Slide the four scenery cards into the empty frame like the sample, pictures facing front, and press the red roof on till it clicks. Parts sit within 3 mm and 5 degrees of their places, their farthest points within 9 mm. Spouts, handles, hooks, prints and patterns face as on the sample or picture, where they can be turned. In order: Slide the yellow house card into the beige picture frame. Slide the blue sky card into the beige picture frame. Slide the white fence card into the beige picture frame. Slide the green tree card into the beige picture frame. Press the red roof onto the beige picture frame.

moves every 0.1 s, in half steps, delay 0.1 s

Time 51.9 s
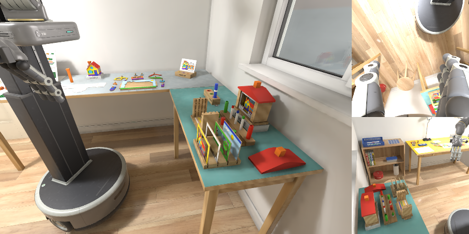C530 R396548348500600500530500595152t500408676i530590678m500590678r470590678e363399395

hold
B503500500
B510500500
B520500500
B531500500
B540500500
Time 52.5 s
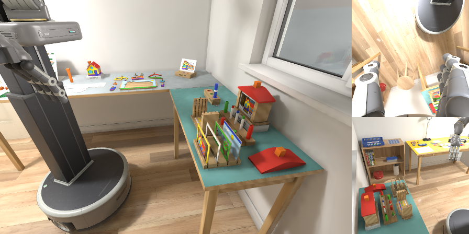C530 R402548346500600500530500595152t500408676i530590678m500590678r470590678e367399394

B548500500
B554500500
B559500501
B563500501
B566500500
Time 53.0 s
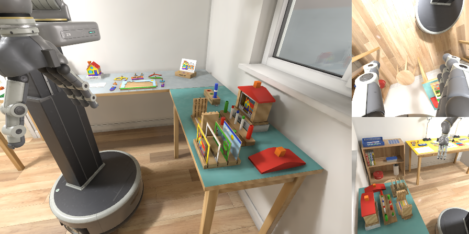C530 R430548338500600500530500595152t500408676i530590678m500590678r470590678e393399386

B567500500
B566500500
B564500500
B560500500
B554500501
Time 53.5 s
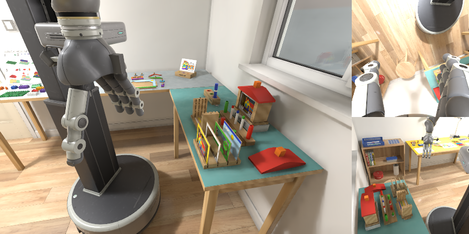C530 R465548327500600500530500595152t500408676i530590678m500590678r470590678e427399375

B547500501
B539500500
B530500500
B520500500
B510500500
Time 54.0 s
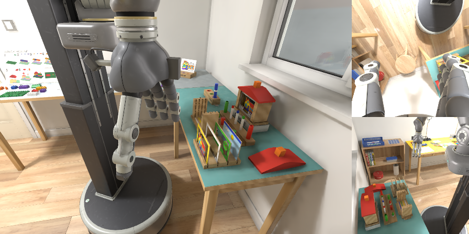C530 R486548320500600500530500596152t500408676i530590678m500590678r470590678e451399368

hold
hold
hold
hold
hold
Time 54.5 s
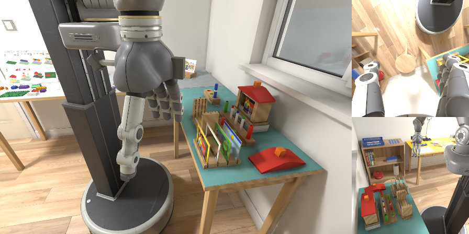C530 R487548320500600500530500596152t500408676i530590678m500590678r470590678e453399367

hold
R500500502t500501500i500499500m500499500r500499500
R505502506t500509500i500491500m500491500r500491500
R507504511t500512500i500488500m500488500r500488500
R514510523500504500500t500510499i500489499m500489499r500489499
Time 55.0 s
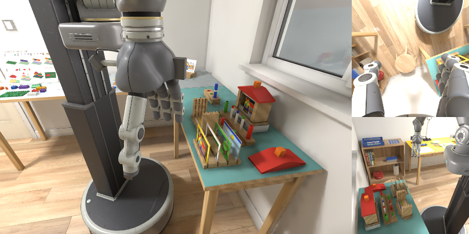C530 R488548321500600500530500596147t500413677i530584679m500584679r470584679e453399367

R523514534500510500500t500508499i500490499m500490499r500490499
R531520549502520500500t500507500i500489500m500489500r500489500
R537524559504530498500t500507500i500488500m500488500r500488500
R540526563504536498500t500507500i500488500m500488500r500488500
R540526563504538498500t500508499i500488500m500488500r500488500
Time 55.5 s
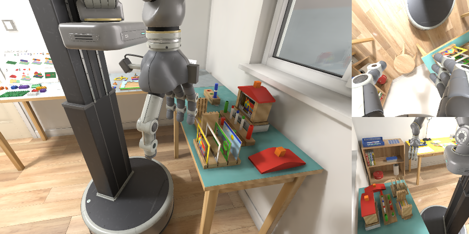C530 R495553333501600502547498588116t500426676i530565678m500565678r470565678e460399369

R540526565502538498500t500508499i500488500m500488500r500488500
R540526565502540498500t500509500i500488500m500488500r500488500
R540524565504540498500t500510500i500488500m500488500r500488500
R540526565504540498500t500511500i500488500m500488500r500488500
R540526565502538496500t500511500i500488500m500488500r500488500
